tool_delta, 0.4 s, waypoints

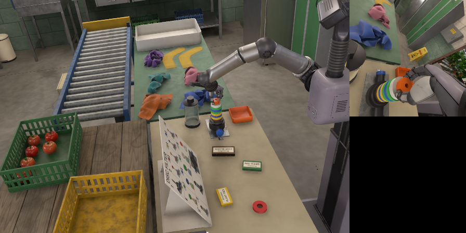R 114 919 1464, -1 100 -1, 62 1 78, 32, tips 14 17 104, 20 61 105, 5 62 105, -9 34 52. Base. Camera 1093, -6 56 83, 99 10 0

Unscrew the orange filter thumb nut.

R499501498499499377485t498505499i500497500m500497499r500501497 B500500500
